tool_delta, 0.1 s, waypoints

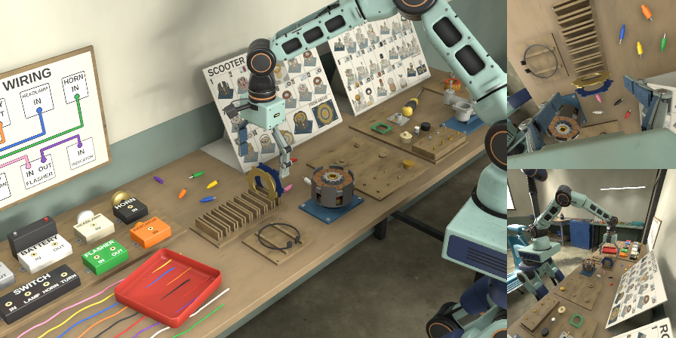R 3 837 1356, -1 100 0, -68 -1 73, 131. Base. Camera 1778, -1 53 85, 100 2 0

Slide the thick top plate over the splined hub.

R500500504501499501500 B500500500
